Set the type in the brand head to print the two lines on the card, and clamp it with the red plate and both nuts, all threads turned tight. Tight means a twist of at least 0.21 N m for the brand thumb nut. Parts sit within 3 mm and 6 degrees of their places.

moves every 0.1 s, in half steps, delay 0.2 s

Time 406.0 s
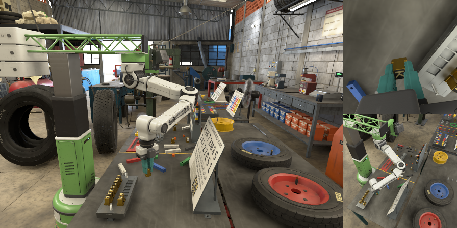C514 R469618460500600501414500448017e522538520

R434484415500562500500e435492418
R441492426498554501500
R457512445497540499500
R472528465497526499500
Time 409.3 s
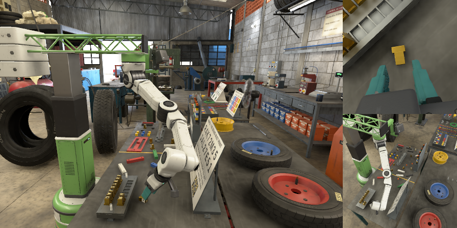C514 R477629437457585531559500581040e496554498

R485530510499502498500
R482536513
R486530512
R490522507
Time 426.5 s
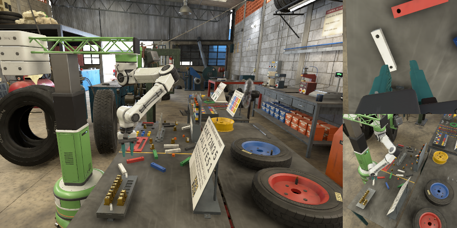C514 R444618511500600500592500539032e499510546

R538506628500458500500e547490582
R538504626500458500500e547494591
R536504623502458499500e542502595
R535504617502460499500e539502601
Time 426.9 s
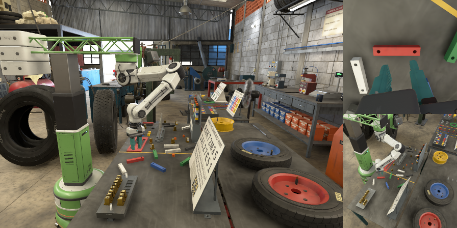C514 R451619538500600499576500565032e509507563

R535506617502462499500
R538506617500462500500
R535504608500466500500e520518664
R531502599502470499500e508526683
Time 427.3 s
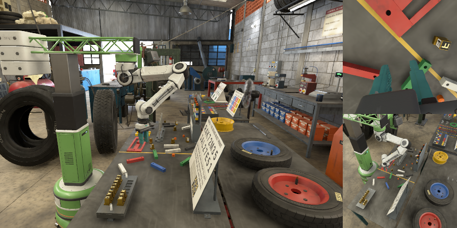C514 R459621563500600500553500585032e517508588

R529504595502472499500e486524685
R528504593500472500500e462514686
R520504590500472500500e442514682
R512504588502474499500e438500646
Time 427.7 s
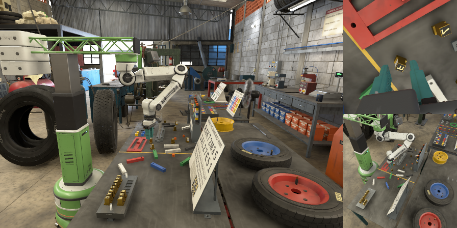C514 R466621584500600500534500594032e514512628

R501510575502478499500e451490595
R495516558500484500500e468490549
R493518537500490500500e489494519
R496516520500494500500e500500500
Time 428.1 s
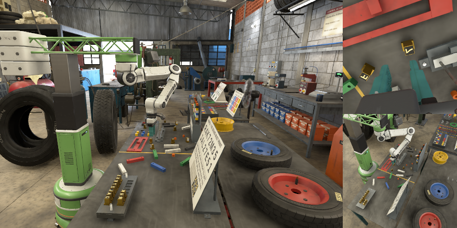C514 R466624600500600500518500598032e504512651

R499510507
hold
hold
hold
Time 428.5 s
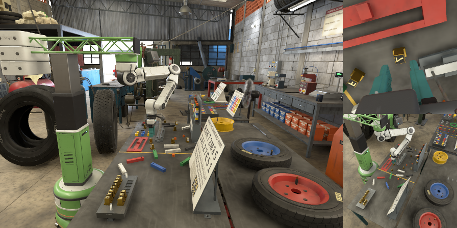C514 R466626602500600500515500599032e504512652

R495508503
R490516503500498500500
R492520502e495530512
R498522501e492532515
R500526500e491534518
